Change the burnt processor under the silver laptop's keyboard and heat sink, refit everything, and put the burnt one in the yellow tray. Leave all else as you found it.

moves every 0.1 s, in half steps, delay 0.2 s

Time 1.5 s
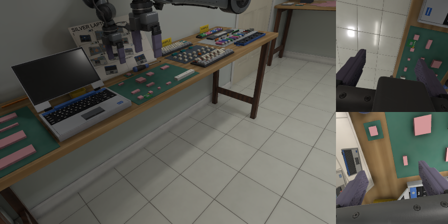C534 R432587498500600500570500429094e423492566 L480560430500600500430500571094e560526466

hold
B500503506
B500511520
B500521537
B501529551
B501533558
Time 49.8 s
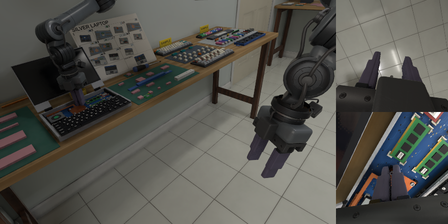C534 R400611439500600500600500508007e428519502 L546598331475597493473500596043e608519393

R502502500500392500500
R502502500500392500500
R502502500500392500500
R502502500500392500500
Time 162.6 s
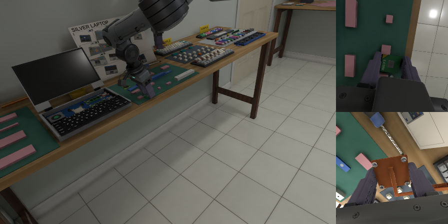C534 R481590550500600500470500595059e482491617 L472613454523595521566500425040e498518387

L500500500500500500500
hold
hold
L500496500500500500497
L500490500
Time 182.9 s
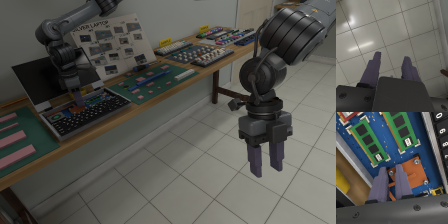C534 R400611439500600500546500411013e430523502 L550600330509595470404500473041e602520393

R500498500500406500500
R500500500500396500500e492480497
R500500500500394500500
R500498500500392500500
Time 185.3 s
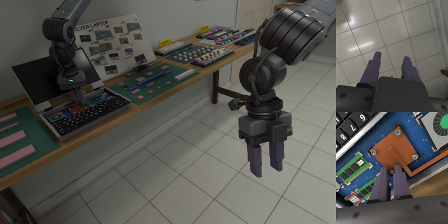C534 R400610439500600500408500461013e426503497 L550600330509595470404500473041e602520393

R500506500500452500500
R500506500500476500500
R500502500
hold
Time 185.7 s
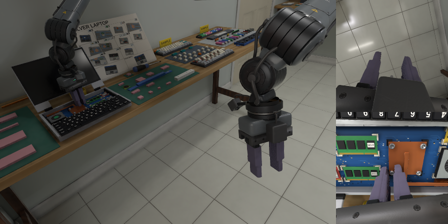C534 R400611439500600500446500416013e427500495 L550600330509595470404500473041e602520393

R500500500500502500487
hold
R500500500500500500500
hold
hold
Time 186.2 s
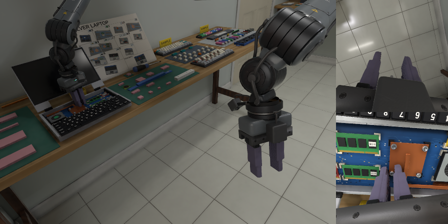C534 R400611439500600500448500415013e427500495 L550600330509595470404500473041e602520393

hold
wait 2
R500500500500544500500
R500500500500590500500
R500500500500604500500
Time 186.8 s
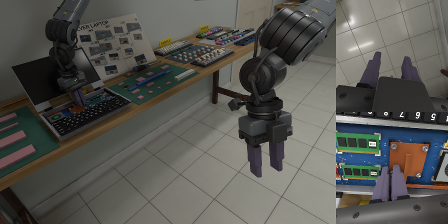C534 R400611439500600500444500417008e427500495 L550600330509595470404500473041e602520393

R500500500500604500500
R500500500500604500500
R500500500500604500500
R502500500500606500500
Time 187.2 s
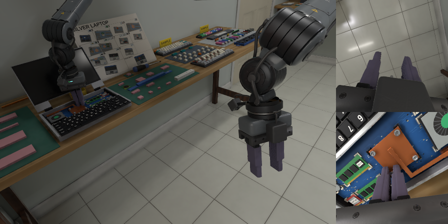C534 R400611439500600500402500482008e426504497 L550600330509595470404500473041e602520393

R502500500500606500500
R502500500500604500500
R502500500500604500500
R502500500500604500500e501510504
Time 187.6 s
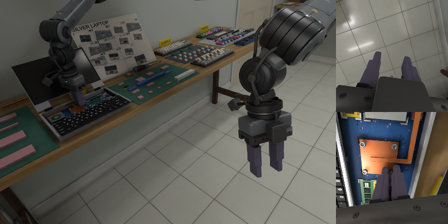C534 R400611439500600500419500559008e426509499 L550600330509595470404500473041e602520393

R502500498500604500500
R502500498500604500500
R502500498498606500500
R502500498498606500500 L500500500
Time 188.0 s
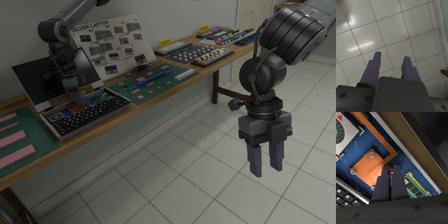C534 R400611439500600500487499599008e427512500 L550600330509595470404500473041e602520393

R502500498500604498500
R502500498500604498500
R502498498498604500500
R502498496498604500500
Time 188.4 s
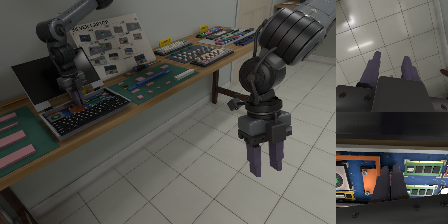C534 R400611439500600501563500578008e428516501 L550600330509595470404500473041e602520393

R502498496500604500500
R502498496500606500500
R502498496498604500500
R501498496498604500500
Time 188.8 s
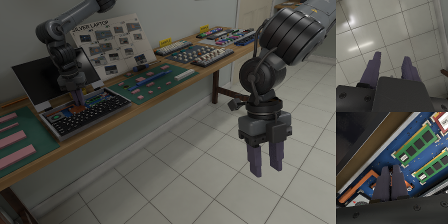C534 R400611439500600501600500508008e429519501 L550600330509595470404500473041e602520393

R501498496498606500500
R501498496498606500500e502506500
R501498496498598500510
R500498498498558500505
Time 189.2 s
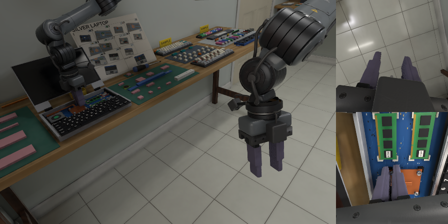C534 R400611439500600500574501433008e430522502 L550600330509595470404500473041e602520393

R500498498500520500500
hold
hold
hold
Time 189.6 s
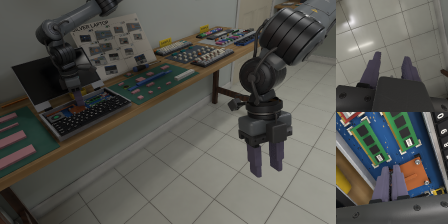C534 R400611439500600501545501411012e430523502 L550600330509595470404500473041e602520393

R500502502500496500500
R500498500500482500500
R500494500500464500500
R500494500500434500500
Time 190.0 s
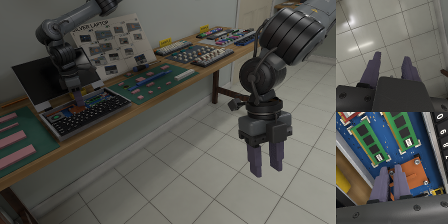C534 R400611439500600500548501412013e430523502 L550600330509595470404500473041e602520393

R500498500500406500500
R498500500500394498500
R498500500500392500500
R500498500500394500500
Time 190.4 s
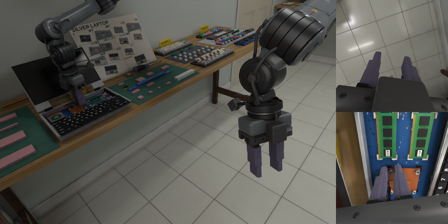C534 R400610439500600500588500452013e429521502 L550600330509595470404500473041e602520393

R502500502500394500500
R500500500500392500500
R500500500500392500500
R500500500500392500500
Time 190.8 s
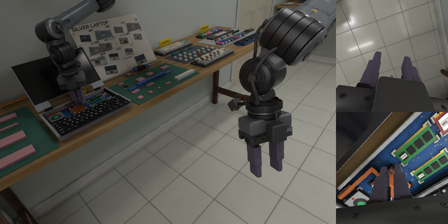C534 R400610439500600500595500532013e428519502 L550600330509595470404500473041e602520393

R500500500500394500500e494478497
R500500500500394500500
R498498500500392500500
R500500500500392500500
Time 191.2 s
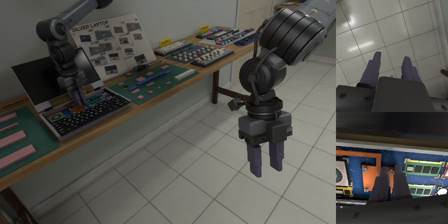C534 R400610439500600500540500592013e427515501 L550600330509595470404500473041e602520393

R500500500500392500500
R500500500500392500500
R500500498500394500500
R500500500500394500500
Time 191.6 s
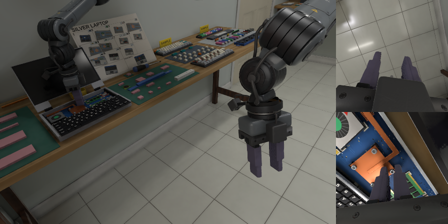C534 R400610439500600500459500591013e427511500 L550600330509595470404500473041e602520393

R500500500500392500500
R500500502500394500500
R500498500500394500500
R500500500500392500500
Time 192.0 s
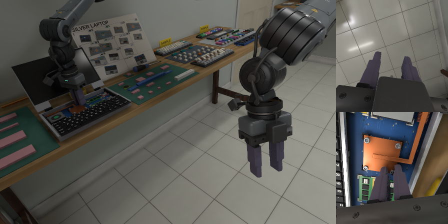C534 R400610439500600500405500532013e426508499 L550600330509595470404500473041e602520393

R500500498500392498500
R500500498500394500500e501474490
R500500500500398500500
R500504502500422500500
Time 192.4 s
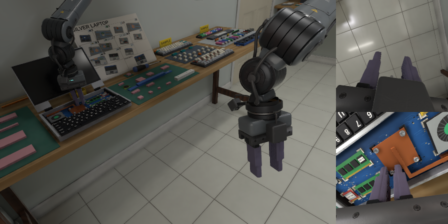C534 R400610439500600500412500452013e426504498 L550600330509595470404500473041e602520393

R500506500500452500500
R500504500500476500500
hold
hold
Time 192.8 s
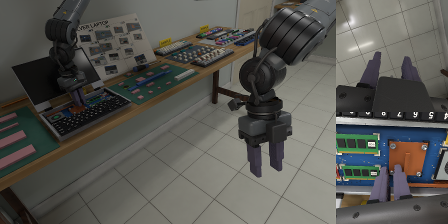C534 R400611439500600500448500415013e426500496 L550600330509595470404500473041e602521393

R500500500500502500487
hold
hold
hold
hold
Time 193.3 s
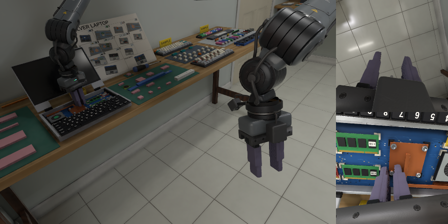C534 R400611439500600500448500414009e427500496 L550600330509595470404500473041e602521393

hold
R500502500500544500500
R500502500500590500500
R500502500500604500500
R500502500500606500500
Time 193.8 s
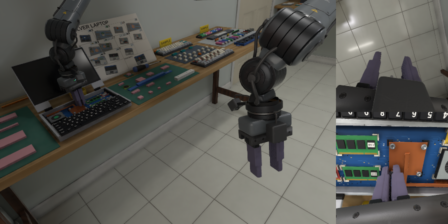C534 R400611439500600500437500422007e426501496 L550600330509595470404500473041e602521393

R500502500498606500500
R500500500498606500500
R502500500500604500500
R502500500500604500500
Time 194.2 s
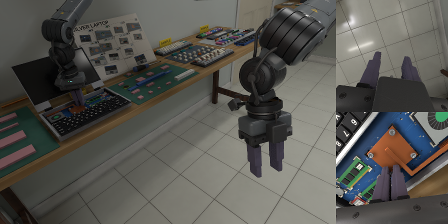C534 R400611439500600500400500492007e426506498 L550600330509595470404500473041e602521393

R502500500500604500500
R502500500500604498500
R502500500500606498500
R502500498500606500500
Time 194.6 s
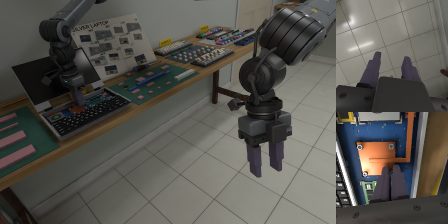C534 R400611439499600500425500567007e426510500 L550600330509595470404500473041e602521393

R502500498500604500500
R502500498500604500500
R502500498500604498500
R502500498498606498500
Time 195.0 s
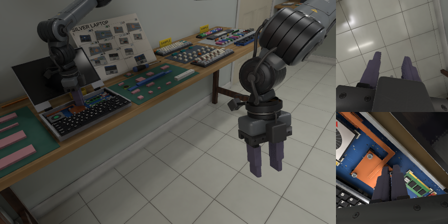C534 R400611439500600500497500600007e427514501 L550600330509595470404500473041e602521393

R502500498500604500500e504510502
R502500498500604500500
R502500498500606500500
R502500496498606500500
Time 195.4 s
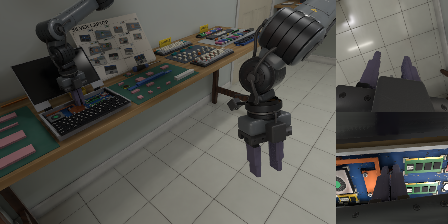C534 R400611439500600500570500571007e428517501 L550600330509595470404500473041e602520393

R502500496498604500500
R502500496498604500500
R501500496500604500500
R501500496500604498500
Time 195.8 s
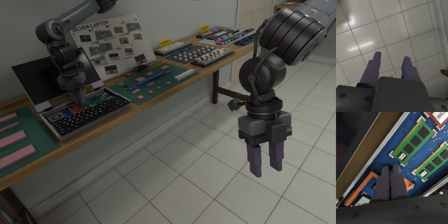C534 R400611439500600500600500498007e429520502 L550600330509595470404500473041e602520393

R500500498498606500500
R500500498498598500510
R500500498498560500506
hold
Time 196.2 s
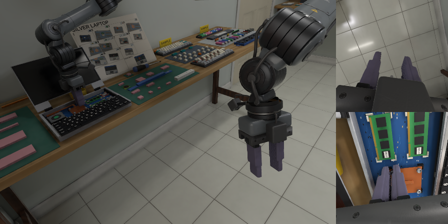C534 R400611439500600501567501426007e430523502 L550600330509595470404500473041e602520393

hold
R500500500500496500500
R500496500500484500500
R500492500500464500500
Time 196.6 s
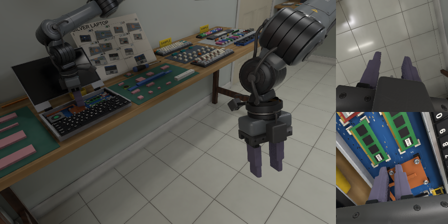C534 R400611439500600500545500411013e431524502 L550600330509595470404500473041e602520393

R500496500500432500500e492484499
R500500500500406500500
R498498500500396500500
R500500500500394500500
